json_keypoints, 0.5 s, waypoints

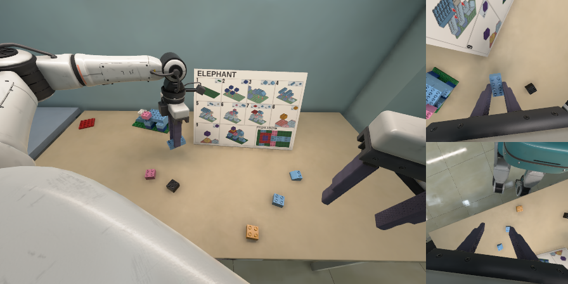R 349 -120 233, 0 0 -100, 0 100 0, 70. L 419 365 85, -14 7 -99, -49 -87 1, 30. Base. Head 30 47. Camera 139 40 503, 60 34 -73, 50 -87 0
{"right": {"points": [349.3, -120.2, 352.8, 349.3, -164.9, 232.7, 349.3, -74.7, 233.0]}, "left": {"points": [436.1, 356.4, 203.0, 406.4, 343.2, 84.8, 431.2, 387.2, 84.4]}, "base": [0.0, 0.0, 0.000], "head": [0.524, 0.813]}

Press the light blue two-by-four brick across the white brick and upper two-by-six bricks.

{"right": {"points": [349.5, -120.0, 353.3, 349.5, -164.8, 233.1, 349.5, -74.7, 233.4]}, "left": {"points": [490.8, 528.8, 241.2, 472.0, 542.3, 123.1, 490.0, 551.2, 122.9]}, "base": [0.1, 0.0, 0.000]}
